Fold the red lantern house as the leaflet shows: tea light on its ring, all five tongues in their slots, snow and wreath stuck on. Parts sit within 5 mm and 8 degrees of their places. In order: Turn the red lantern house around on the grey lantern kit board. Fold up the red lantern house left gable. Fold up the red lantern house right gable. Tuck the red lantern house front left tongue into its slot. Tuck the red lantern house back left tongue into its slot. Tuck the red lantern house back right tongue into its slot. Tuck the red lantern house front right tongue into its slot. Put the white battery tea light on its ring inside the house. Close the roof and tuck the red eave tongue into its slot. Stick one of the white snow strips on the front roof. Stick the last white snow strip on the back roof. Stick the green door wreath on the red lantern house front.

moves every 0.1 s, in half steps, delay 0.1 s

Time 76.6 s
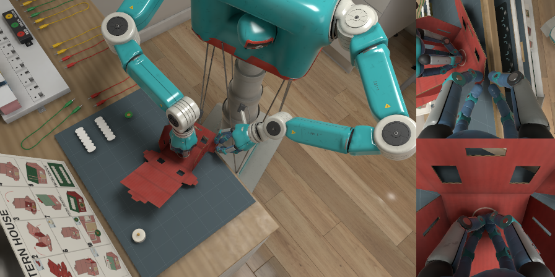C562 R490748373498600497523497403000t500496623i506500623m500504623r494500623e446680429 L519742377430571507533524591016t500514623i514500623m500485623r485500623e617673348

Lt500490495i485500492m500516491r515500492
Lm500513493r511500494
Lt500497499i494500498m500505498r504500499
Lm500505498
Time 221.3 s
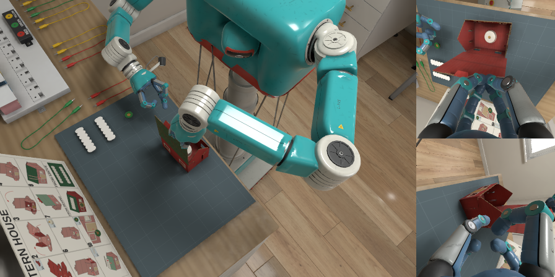C562 R475726400566542438453458422006t500500623i519500591m500519591r481500591e433721501 L491699359481597518598518505001t500507624i507500624m500492624r493500624e568658324

R545538521498550501500
R538528518500542500500
R524518511500528500500 Li493500496
hold
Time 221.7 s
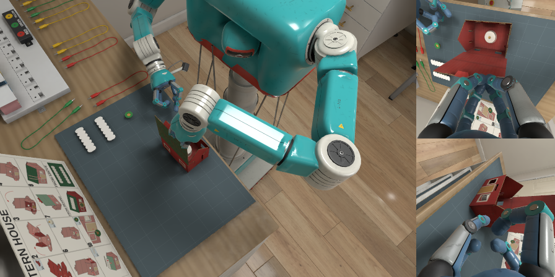C562 R483733403543542420432457441006t500500623i519500591m500519591r481500591e446731514 L491699360481597518598518505001t500507624i507500624m500493624r493500624e568658324

R501500502 Lt500496497
hold
hold
L503498498t500496498
L504496495
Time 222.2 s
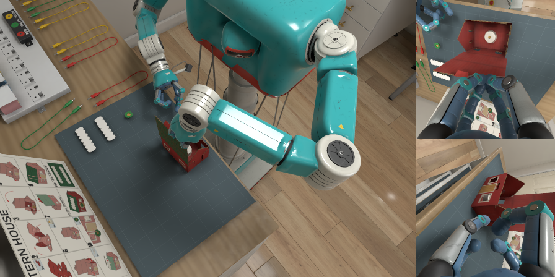C562 R484734403540542419430456443006t500500623i519500591m500519591r481500591e450733515 L491699359481597518598518505001t500507623i506500624m500493624r493500624e569658324

L500496493500504500500r506500497
L492498491499512498500
L492502496499512498500
L498504501500506500500i494500497m500506497
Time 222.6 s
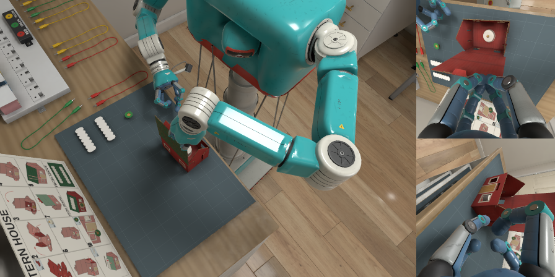C562 R484734403540542419430456443006t500500623i519500591m500519591r481500591e450733515 L491699358482597518598518501002t500508623i506500624m500493624r493500624e568658325

L510504508
L517502515
L519504518r505500497
L519506518
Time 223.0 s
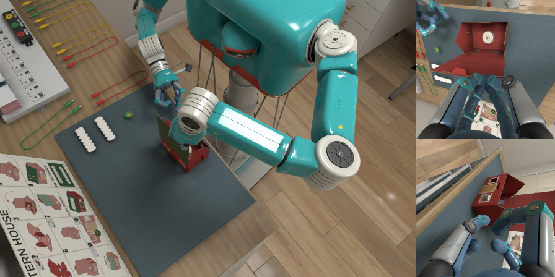C562 R484734403540542419430456443006t500500623i519500591m500519591r481500591e450733515 L492699359483597519598518498002t500508623i507500624m500492624r494500623e569659324

L522508519
L524508522t500497498
L524510522r504500498
L523512521
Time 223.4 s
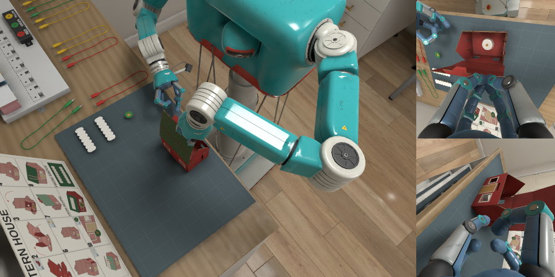C562 R484734403540542419430456443006t500500623i519500591m500519591r481500591e450733515 L497700363483597519598518498002t500508623i507500624m500492624r494500623e571659324

L517510515
L508506509
hold
hold
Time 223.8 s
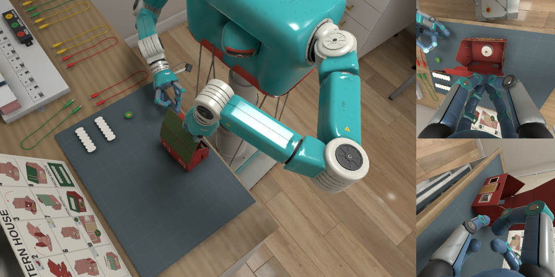C562 R484734403540542419430456443006t500500623i519500591m500519591r481500591e450733515 L500702366483597519598518498002t500508623i507500624m500492624r494500623e573660323

Lt500497498m500506497
hold
L504502502m500505497
L511508509
L519514518
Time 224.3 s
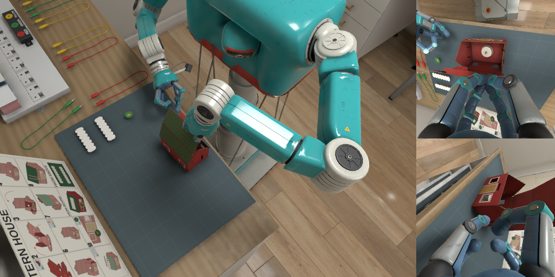C562 R484734403540542419430456443006t500500623i519500591m500519591r481500591e450733515 L501703367483597519598518498003t500508623i507500624m500492624r494500623e574660323

L524520522
L525524524
L525528524i495500497r503500498
L524532522
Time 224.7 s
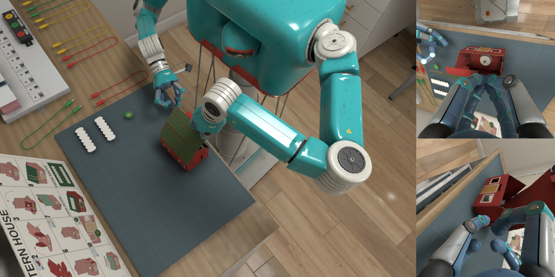C562 R484734403540542419430456443006t500500623i519500591m500519591r481500591e450733515 L505707371483597519598518498003t500508623i507500624m500492624r494500623e575662323

L522532519
L518530517
L513526513t500502500i501500500m500499500r497500501
L508522509t500498500i498500500m500503500r502500501
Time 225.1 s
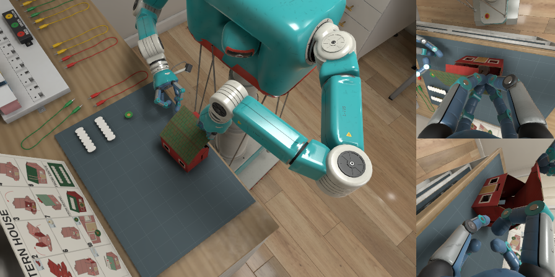C562 R484734403540542419430456443006t500500623i519500591m500519591r481500591e450733515 L510714375483597519598518498003t500508623i507500624m500492623r493500622e578666323

L506518506
L505512504i496500499m500505499r504500500
L502506503t500496500
Lt500492495i485500491m500515491r513500492
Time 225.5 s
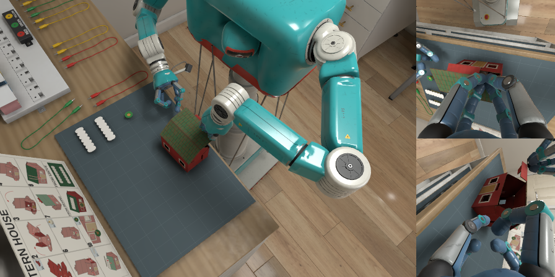C562 R484734403540542419430456443006t500500623i519500591m500519591r481500591e450733515 L511718376483597519598518498003t500508624i507500625m500492625r493500624e578668323

Lt500483489i473500481m500527481r525500482
Lt500485489i476500483m500524483r523500484
Lt500485491i477500484m500523484r522500485
hold
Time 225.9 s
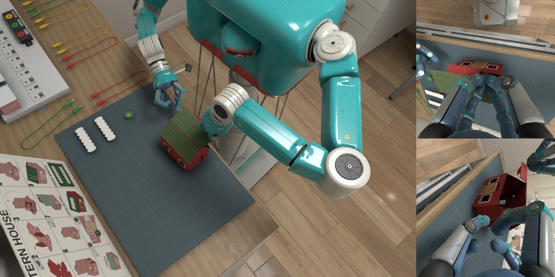C562 R484734403540542419430456443006t500500623i519500591m500519591r481500591e450733515 L511718376483597519598518498000t500507623i505500624m500494624r495500623e578668323

L500504500
L500514500
L500520500
L499520498
L499520498
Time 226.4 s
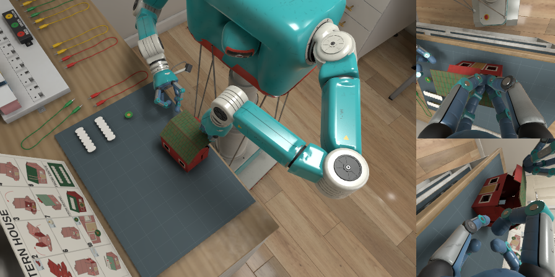C562 R484734403540542419430456443006t500500623i519500591m500519591r481500591e450733515 L510721376483597519598518498000t500506623i505500624m500494624r495500623e578671323

L498522497t500485490i476500483m500525483r523500484
L497520495t500482487i472500478m500528478r527500479
L495516496t500479485i468500474m500532474r530500475
L495514496t500476482i465500469m500535469r533500470
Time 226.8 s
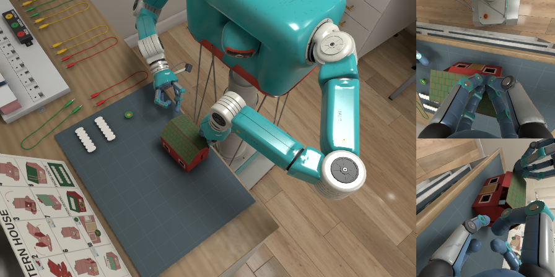C562 R484734403540542419430456443006t500500623i519500591m500519591r481500591e450733515 L510725375483597519598518498000t500506623i505500624m500494624r495500623e578673323

L495512496t500474479i463500464m500537464r536500465
Lt500472477i461500459m500539460r538500461
L500500500t500476481i465500467m500536467r534500468
Lt500482487i472500477m500528477r527500478
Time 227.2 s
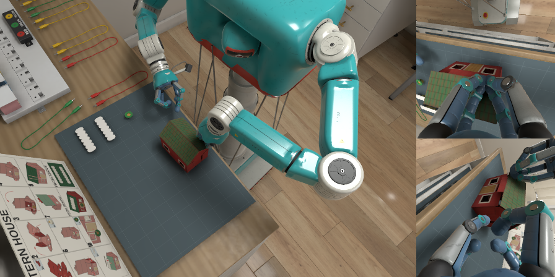C562 R484734403540542419430456443006t500500623i519500591m500519591r481500591e450733515 L509728374483597519598518498000t500506623i505500623m500494623r495500623e578674324

Lt500489492i480500486m500520486r518500487
Lt500495497i490500494m500510494r509500495
Lt500499498i495500496m500505496r504500497
Lm500505496r504500497
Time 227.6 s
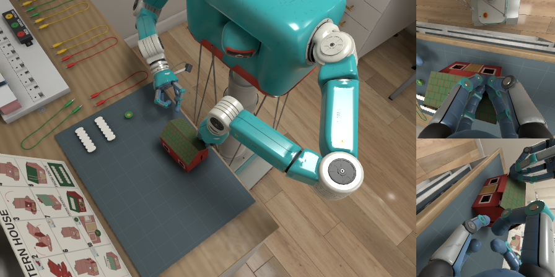C562 R484734403540542419430456443006t500500623i519500591m500519591r481500591e450733515 L509728374483597519598518498000t500507623i505500624m500493624r495500623e578674324

Li494500496
hold
L501496502i494500497
L505490504
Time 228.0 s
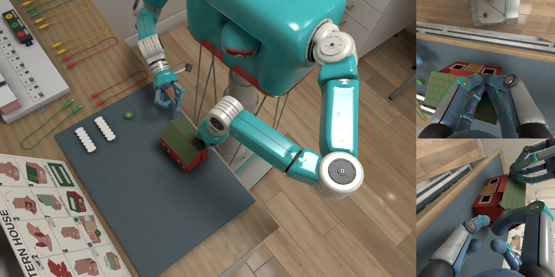C562 R484734403540542419430456443006t500500623i519500591m500519591r481500591e450733515 L509728374483597519598518498003t500508622i506500623m500492623r494500623e578674324

L506482506m500506497
L507478507e499480498
L506474506e499478498
L501468502
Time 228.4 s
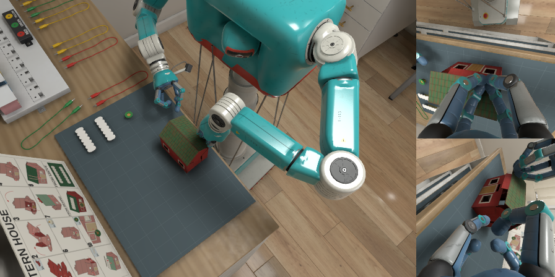C562 R484734403540542419430456443006t500500623i519500591m500519591r481500591e450733515 L510725375483597519598518498003t500508622i506500623m500492623r494500623e578671323

L495462496r504500498
L491458494
L489454491
L486454486
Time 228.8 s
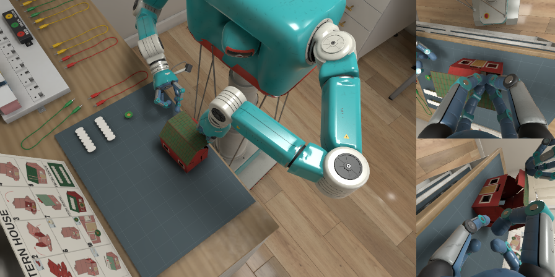C562 R484734403540542419430456443006t500500623i519500591m500519591r481500591e450733515 L509718374483597519598518498003t500508622i506500623m500492623r494500623e578668323

L482454483
L478456481
L483466485
L491482494i495500497
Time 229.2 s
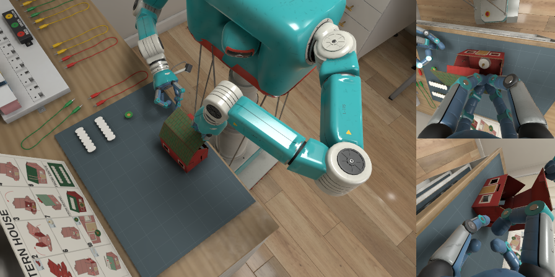C562 R484734403540542419430456443006t500500623i519500591m500519591r481500591e450733515 L504708370483597519598518498003t500508622i506500623m500492623r494500623e575662323

L499494498
hold
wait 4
L500500500
hold
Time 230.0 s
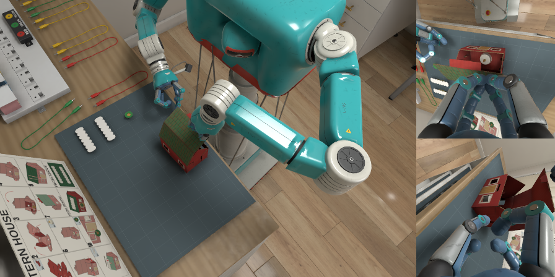C562 R484734403540542419430456443006t500500623i519500591m500519591r481500591e450733515 L504707370483597519598518498003t500508622i506500623m500492623r494500623e575662323

hold
hold
L497496502496500498500t500499499i497500498m500503498r502500498
L491496501492500496500t500509501i509500500m500492500r491500501
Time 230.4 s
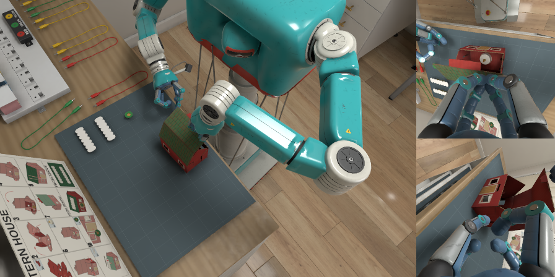C562 R484734403540542419430456443006t500500623i519500591m500519591r481500591e450733515 L504707369483597519598518498003t500508622i506500623m500492623r494500623e575662323

L487498502491500494500t500520501i523500501m500478501r477500501
L485498503492502491500t500521500i527500500m500474500r473500501
L483496504491502489500t500517500m500480500r479500500
L482496502489500491500t500508500i511500500r489500500
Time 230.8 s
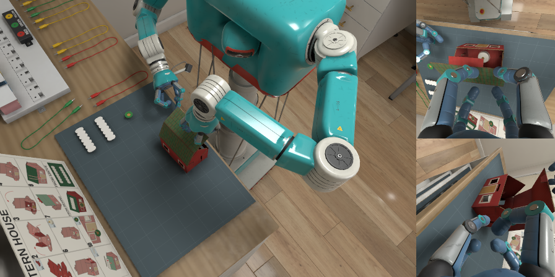C562 R484734403540542419430456443006t500500623i519500591m500519591r481500591e450733515 L500707369490599512599511496046t500529623i529500623m500470623r470500624e567660325

L482498502490500492500i504500500m500496500
L484498501490500492500m500499500r499500500
L486498500489502491500
L484498501490502492500i499500500m500501500r501500500
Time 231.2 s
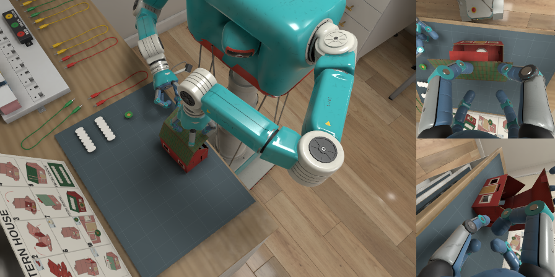C562 R484734403540542419430456443006t500500623i519500591m500519591r481500591e450733515 L497707369495600505600505496053t500533623i533500623m500466623r467500624e561659327

L483502499491500494500
L484506494494500494500t500499500
L484512491i499500500m500501500
L487516492m500501500r501500500
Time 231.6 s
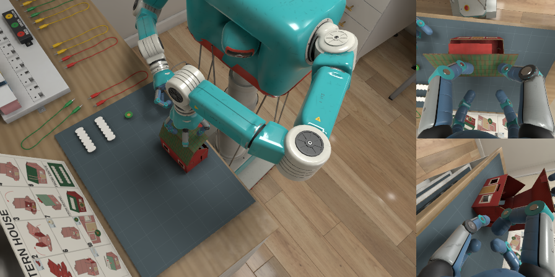C562 R484734403540542419430456443006t500500623i519500591m500519591r481500591e450733515 L493708368500600500600500495052t500532623i532500623m500467623r468500623e555658329

L491516494
L495514496
L500512500
L504510502
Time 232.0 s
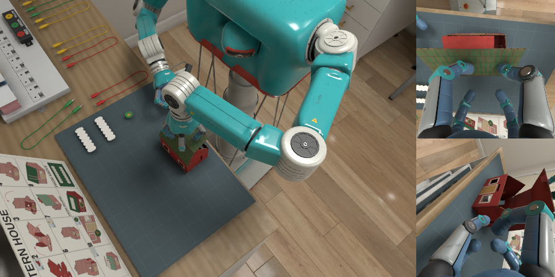C562 R484734403540542419430456443006t500500623i519500591m500519591r481500591e450733515 L491712367500600500600500495050t500532623i532500623m500468623r468500623e553660330

L509510506
L511512509
L512514511
L512516511
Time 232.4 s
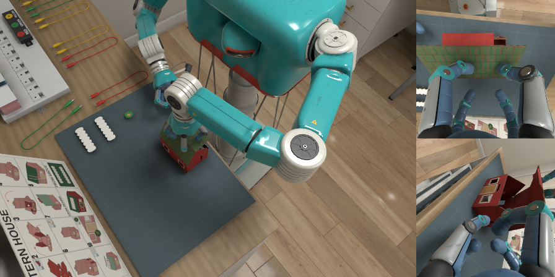C562 R484734403540542419430456443006t500500623i519500591m500519591r481500591e450733515 L493715368500600500600500495050t500532623i532500623m500468623r468500623e554661329

L511516509
L511516509
L510518508
L507518507
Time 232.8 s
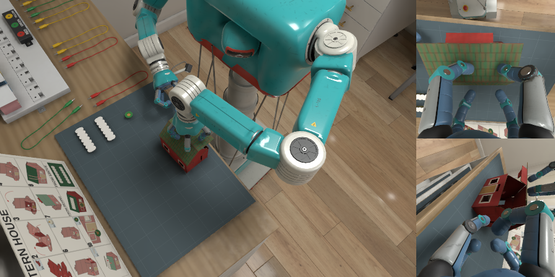C562 R484734403540542419430456443006t500500623i519500591m500519591r481500591e450733515 L495719370500600500600500495050t500532623i532500623m500468623r468500623e555664329

L503516505
L500516500
L498514497
L498510497
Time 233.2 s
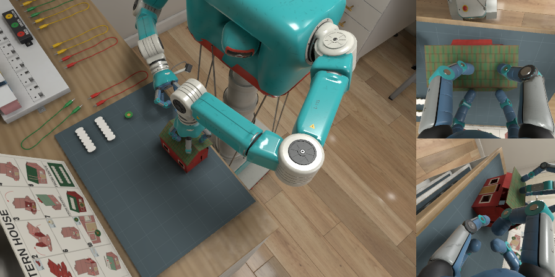C562 R484734403540542419430456443006t500500623i519500591m500519591r481500591e450733515 L495723370500600500600500495050t500532623i532500623m500468623r468500623e555666329

L496510498
L497510499
L500510500
L503510501
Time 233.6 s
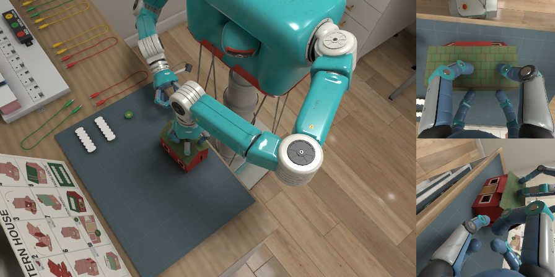C562 R484734403540542419430456443006t500500623i519500591m500519591r481500591e450733515 L495724370500600500600500494050t500532623i532500623m500468623r468500623e555667329

L503510501
hold
Lr501500500
Li499500499m500501500
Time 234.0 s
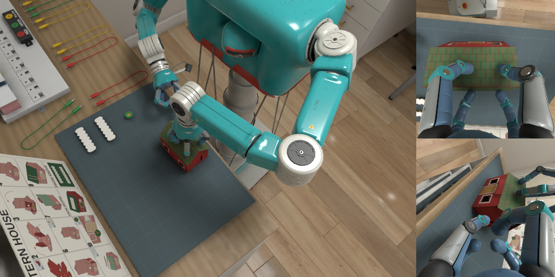C562 R484734403540542419430456443006t500500623i519500591m500519591r481500591e450733515 L494724369499600499600501494050t500532623i532500623m500468623r468500623e555667329

hold
Re476486499 Li498500500
R500496500e451470499 Li498500500
Re443462497
R502498499500504500500e459470496
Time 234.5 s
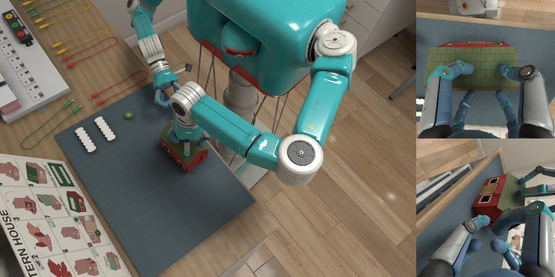C562 R484734403540542419430456443006t500500623i519500591m500519591r481500591e445730515 L494724369499600499600501495050t500532623i533500623m500468623r468500623e555667329

R514498493500516500500e518514495 L504510502i497500500
R531498485500530500500e589562489 L504512502
R547498476500546500500e657590480
R553498467500558500500e704584471 L504512502m500502501r502500501
